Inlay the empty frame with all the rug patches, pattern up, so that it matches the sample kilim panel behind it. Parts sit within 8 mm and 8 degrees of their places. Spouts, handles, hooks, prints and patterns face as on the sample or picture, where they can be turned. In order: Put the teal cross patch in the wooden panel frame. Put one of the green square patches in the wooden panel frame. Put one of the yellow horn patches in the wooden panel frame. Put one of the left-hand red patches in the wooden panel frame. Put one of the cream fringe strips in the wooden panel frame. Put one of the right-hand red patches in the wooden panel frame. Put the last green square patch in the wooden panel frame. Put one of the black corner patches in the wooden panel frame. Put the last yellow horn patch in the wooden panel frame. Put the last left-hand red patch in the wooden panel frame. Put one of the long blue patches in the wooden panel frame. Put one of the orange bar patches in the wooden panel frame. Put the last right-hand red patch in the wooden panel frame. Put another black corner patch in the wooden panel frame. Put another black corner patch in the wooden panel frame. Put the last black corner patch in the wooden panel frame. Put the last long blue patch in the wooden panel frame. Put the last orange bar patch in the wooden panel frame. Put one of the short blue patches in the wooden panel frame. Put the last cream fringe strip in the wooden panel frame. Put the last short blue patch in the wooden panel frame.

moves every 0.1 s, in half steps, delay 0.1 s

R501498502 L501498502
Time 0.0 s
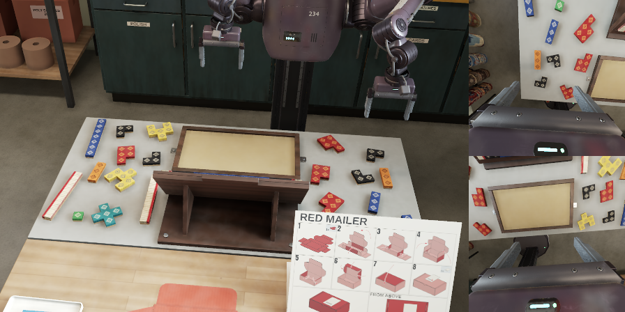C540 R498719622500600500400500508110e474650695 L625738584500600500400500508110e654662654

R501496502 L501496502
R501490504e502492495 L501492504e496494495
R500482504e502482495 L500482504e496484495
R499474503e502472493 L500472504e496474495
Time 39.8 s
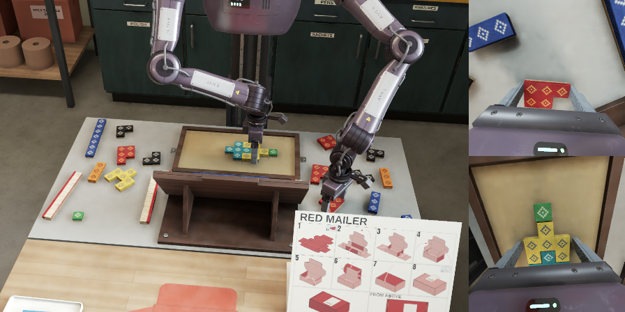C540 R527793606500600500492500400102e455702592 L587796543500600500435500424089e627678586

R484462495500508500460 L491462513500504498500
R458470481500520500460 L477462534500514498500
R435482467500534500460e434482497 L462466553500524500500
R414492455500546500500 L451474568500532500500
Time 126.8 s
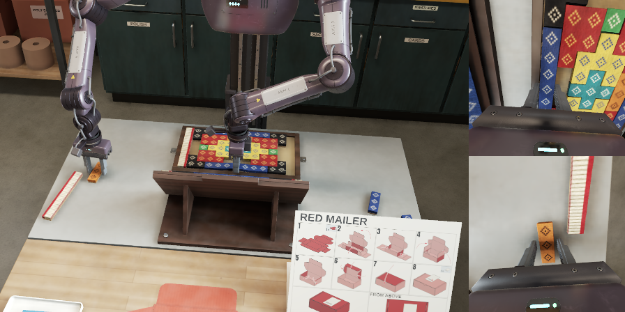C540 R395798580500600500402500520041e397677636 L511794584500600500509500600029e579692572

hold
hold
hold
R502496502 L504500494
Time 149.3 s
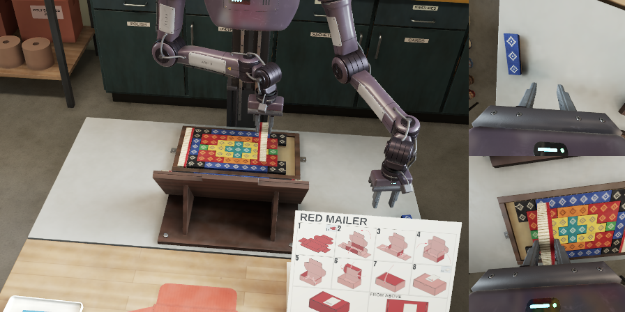C540 R539768602500600500400500510029e459716641 L627786533499600500400499491041e601709611

R597498508498498500500 L577508460498496498500
R579498506498496500500 L562510469
R552498504 L543512481500498500500
R526502504 L521508492
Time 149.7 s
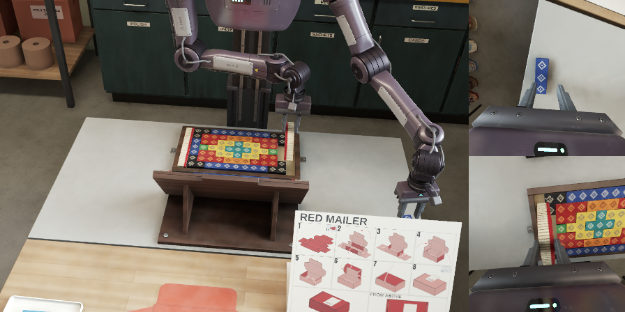C540 R558768603499600500400499508029e474716635 L642789525499600500401499488041e610699598

R508506503 L506504500
R498510504 L498502502
R498508502
hold
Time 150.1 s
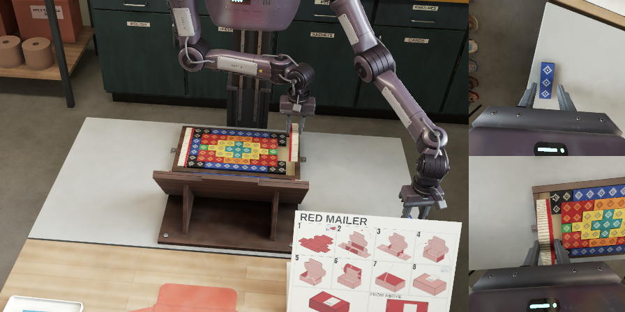C540 R559770604499600500400499508029e475715636 L643791525500600500401500488041e610697597

R500502500
hold
hold
hold
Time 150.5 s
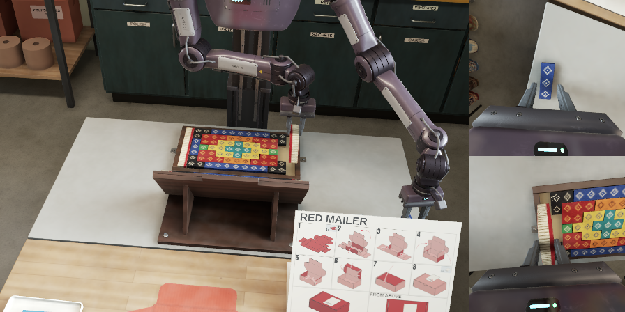C540 R559771603499600500400499508029e475715636 L643791524500600500401500488041e610697597

hold
hold
hold
R494500502 L496496504
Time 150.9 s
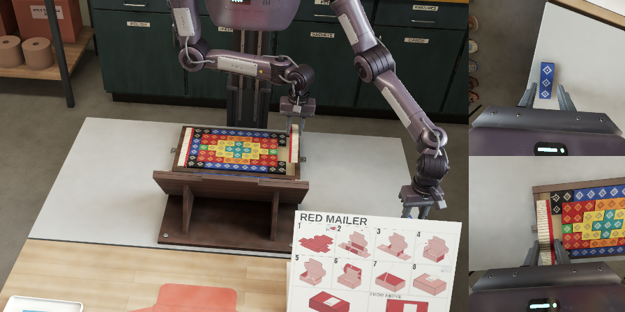C540 R559771603499600500400499508029e475715636 L643791525500600500401500488041e610697597

R492500501 L494494504
hold
L496496502
hold
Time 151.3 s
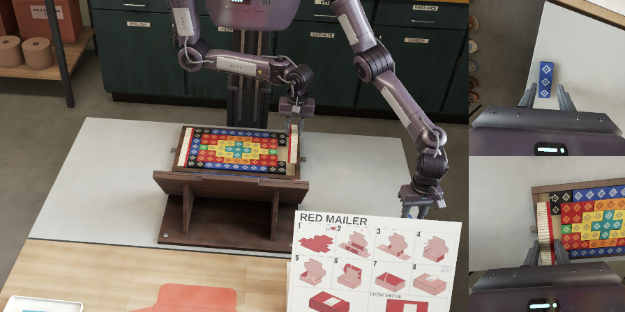C540 R558771603500600500400500508029e475716636 L643790525500600500401500488041e610698597

hold
hold
hold
hold
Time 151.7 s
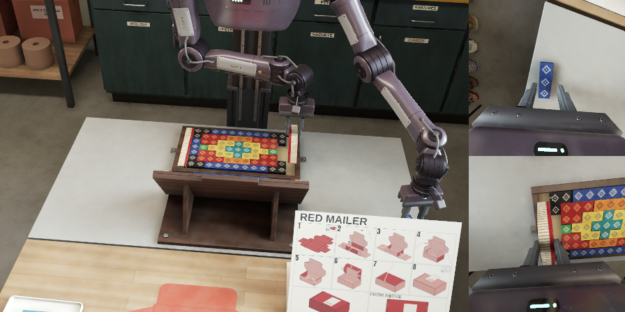C540 R558771603499600500400499508029e475716636 L643790525500600500401500488041e610698597

hold
R498508502500500498500 L498502502
R498520502 L500504502500500498500
R496534504e498502506 L500502502
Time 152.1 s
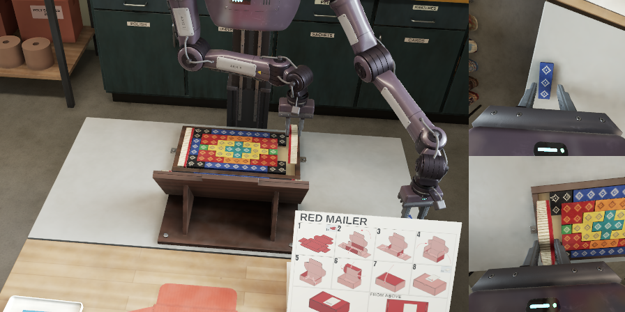C540 R558773603500600500400500508029e475716637 L643791524500600500401500488041e610697597

R498546502e500500502
R496564502e508498499 L498500502
R498572502e514498499 L500506500
R498562502e514498497 L500516500498498500500
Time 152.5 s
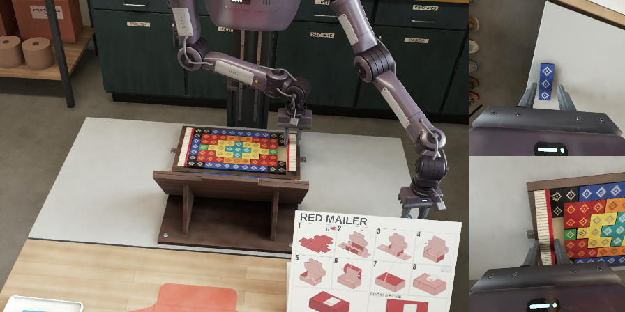C540 R558787603500600500400500508029e475716637 L643793524500600500401500488041e610697595

R500544502e514498495 L498520500
R498524500 L498518502500500500500
R496512502 L498512502
L496506504
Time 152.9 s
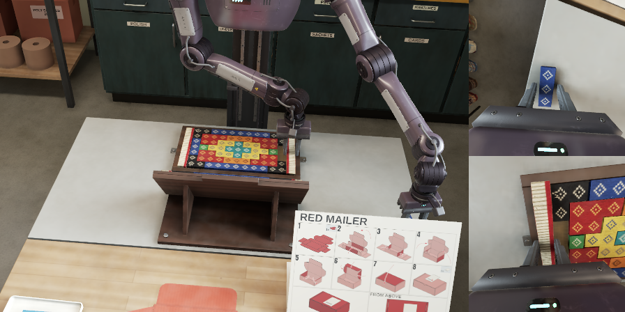C540 R558794603500600500400500508029e477715637 L644797524500600500401500488041e610693591

R498502502500500500512 L496500506500500500484
R498500502 L496496504
hold
hold
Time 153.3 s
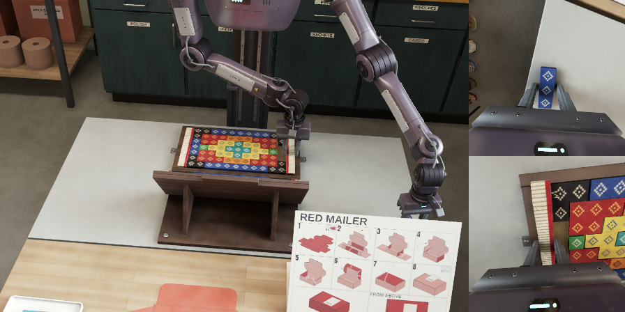C540 R558794603500600500400500508031e477715637 L644798524500600500401500488041e609693590

hold
hold
R498496502 L496494504
R498486502 L496484504
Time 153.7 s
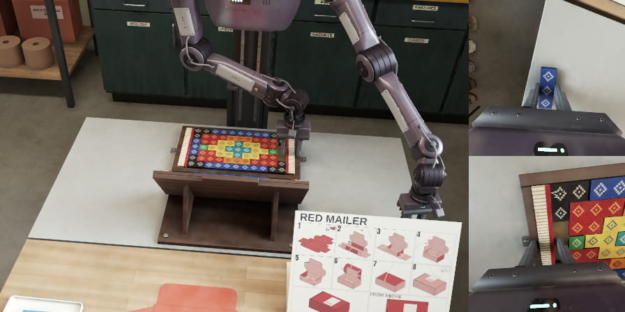C540 R558794603500600500400500508041e477715637 L644798524500600500401500488029e609693590

R498476502 L496472504500500500495
R494466502 L493462509
R484464503500500500540 L485458515
R460468505500500500540 L463462533500502500500
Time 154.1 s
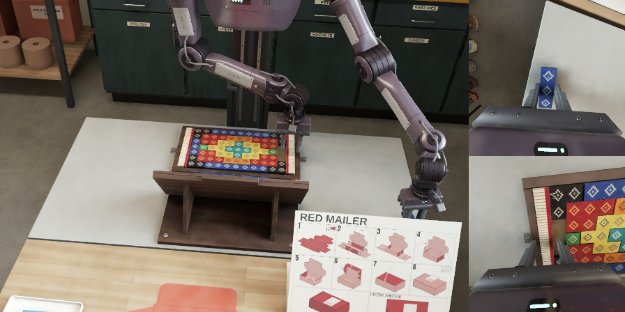C540 R557787603500600500400500508041e474716638 L642791525500600500401500488029e610698598

R436478507500500500540 L440468551500504500500
R416488509500500500540 L421472567500506500500
R404496510500500500540 L412476575500506500500
R400500508500500500527 L410480579500506502500
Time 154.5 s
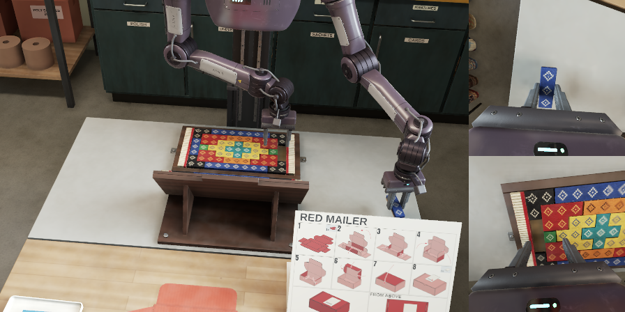C540 R540784605501600500400501508078e458716644 L627785538501600499400501491029e600711616

R402500508 L410482579500504502500
R404500508 L410490577502504500500
R402500508 L410498577502506500500
R402500508 L410500575500506502500
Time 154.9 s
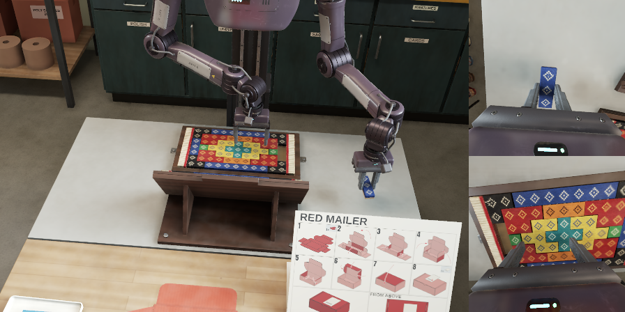C540 R518784606501600500400501508091e443713655 L607782555501600500400501495029e585716634

R402500510 L410500575500506502500
R402500510 L410500577500506502500
R402500508 L410500577500506500500e507482584
R404500508 L412500575500506500500e530474580
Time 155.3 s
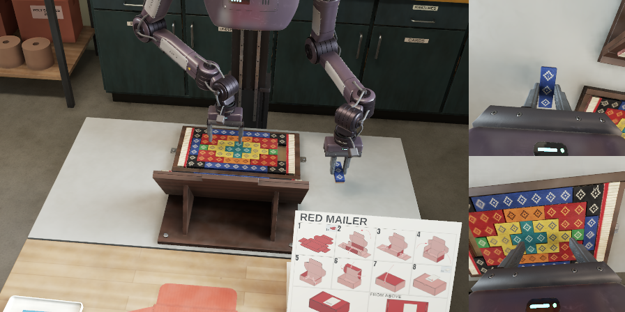C540 R496784608501600500400501508091e435705670 L587782572501600499400501500029e582714654

R404500508e497464562 L414500575e546468573
R404500506e509468559 L412502575500504502500
R402502506e527472556 L412502575500506502500
R402500506e538478551 L414500575500506502500
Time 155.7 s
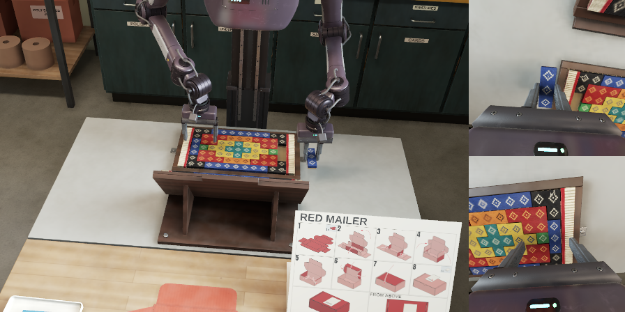C540 R475784610501600500400501508091e438698685 L568782588501600499400501503029e596706666

R402500506e545486541 L418500573500506502500
R402500508e548496526 L431508562
R406500507500500502500e543504513 L448514546500504500500
R422500506 L468516529
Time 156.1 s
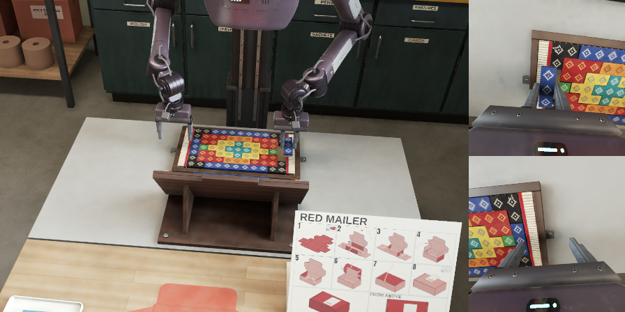C540 R453784611501600500400501508091e449696691 L553784602501600499400501507029e612701661

R442500503 L487516513
R464498503 L496514504
R484498501 L498510502
L500506502
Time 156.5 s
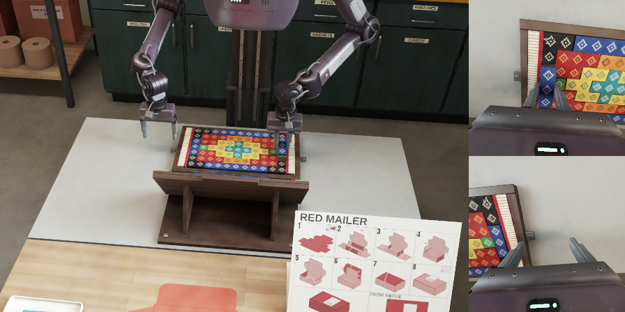C540 R445784612500600500400500508091e452698690 L551787604501600499400501507029e614701658

R500500500
L502500500
hold
hold
